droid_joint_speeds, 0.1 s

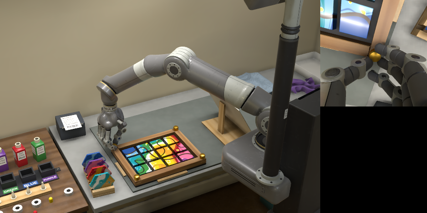R joints -23 66 -4 60 -13 63 -88, 723 254 65, 1 -1 -100, 0 100 -1, 7, tips 0 -13 173, 30 11 178, 0 17 178, -30 -1 173. Torso joints 838. Base. Camera -825 1214 1363, 67 -53 -52, -63 -78 -1

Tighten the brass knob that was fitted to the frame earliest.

[0.00, -0.02, 0.00, 0.00, -0.01, 0.02, -0.01, 1.00, 0.000, -0.083, 0.033, 0.000, 0.060, 0.028, 0.000, 0.082, 0.036, 0.000, 0.000, 0.000, 0.000, 0.000, 0.000, 0.00]
